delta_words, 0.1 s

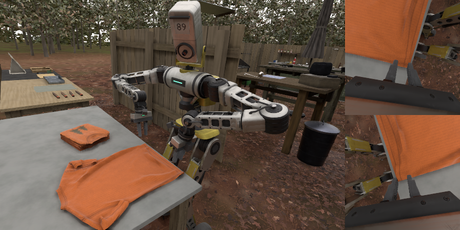R -139 481 958, 11 97 -20, -80 -3 -59, 26. L 50 477 726, -19 97 15, 74 4 67, 26. Base. Camera 1347, 2 35 94, 100 -6 0

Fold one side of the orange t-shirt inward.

R left 3 up 12 away 2 tipaway 3 cw 8 tipleft 1 open 4 L left 10 up 21 near 4 ccw 8 tipright 2 open 5 B500500500
